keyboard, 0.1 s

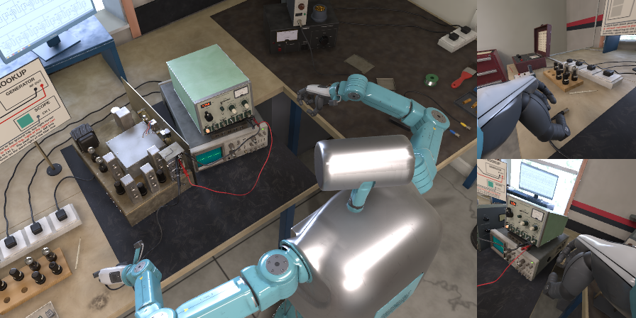R 186 1116 1062, -43 89 -12, -57 -17 80, 15, tips 17 26 106, 17 68 107, 7 43 74. L -482 1299 542, -29 79 54, 93 9 36, 16, tips 17 -25 106, 17 -69 108, 6 -43 74. Base. Camera 1389, -4 80 60, 100 5 0

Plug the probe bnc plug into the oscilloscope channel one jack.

L> a10 f10 s9 i1 q3 l1
